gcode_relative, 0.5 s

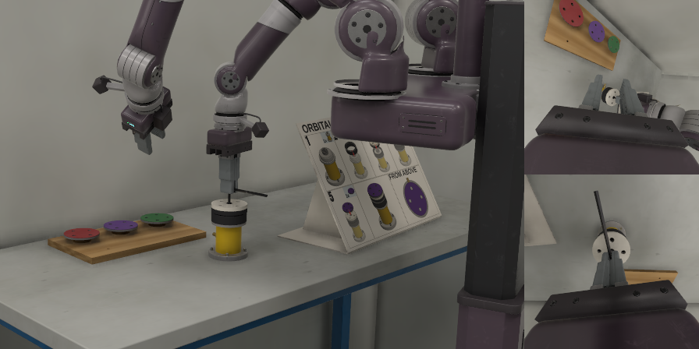R 418 7 1008, 0 -1 -100, 12 99 -1, 4. L 511 154 1120, 33 -63 -70, -17 -77 62, 34. Base. Camera -427 1549 1423, 44 -87 -22, -89 -45 3

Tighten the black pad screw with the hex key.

T1 G91 G1 X-0.1 Y-0.9 Z-0.1 A0.4 B-0.2 C-59.5 S0.0
